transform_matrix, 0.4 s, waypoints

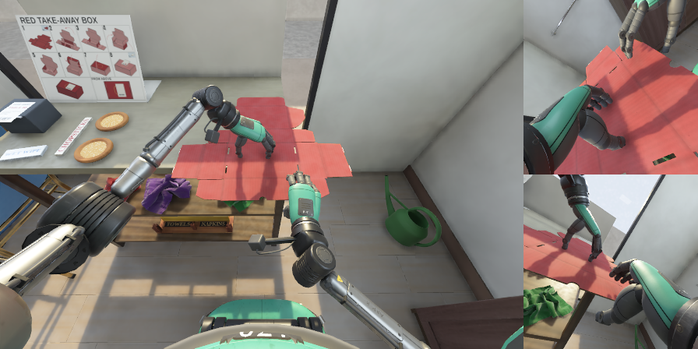R 419 -74 829, 60 9 -79, 79 -15 59, 76, tips 15 1 124, 21 92 125, 4 92 125, -12 93 122, -28 94 108. L 566 24 837, 8 -1 -100, -1 100 -1, 72, tips 15 -3 124, 21 -90 125, 4 -90 125, -12 -90 122, -27 -89 109. Base. Head 0 45. Camera 132 0 1287, 62 0 -79, 0 -100 0
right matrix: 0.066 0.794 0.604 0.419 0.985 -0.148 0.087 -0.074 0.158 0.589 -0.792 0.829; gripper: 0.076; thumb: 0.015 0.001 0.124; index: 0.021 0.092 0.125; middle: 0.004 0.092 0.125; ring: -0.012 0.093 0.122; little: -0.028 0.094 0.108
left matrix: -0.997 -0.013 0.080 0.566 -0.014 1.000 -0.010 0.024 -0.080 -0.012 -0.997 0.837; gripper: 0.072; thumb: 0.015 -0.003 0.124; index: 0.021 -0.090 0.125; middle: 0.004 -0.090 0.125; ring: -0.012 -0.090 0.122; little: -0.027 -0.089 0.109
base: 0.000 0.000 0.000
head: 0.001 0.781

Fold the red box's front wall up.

right matrix: 0.067 0.795 0.602 0.437 0.985 -0.148 0.086 -0.076 0.158 0.588 -0.794 0.830; thumb: 0.015 0.002 0.124; little: -0.027 0.095 0.107
left matrix: -0.997 -0.016 0.073 0.567 -0.018 1.000 -0.026 0.027 -0.072 -0.027 -0.997 0.824; gripper: 0.055; thumb: 0.016 -0.017 0.125; index: 0.021 -0.083 0.125; middle: 0.004 -0.087 0.125; little: -0.027 -0.092 0.108
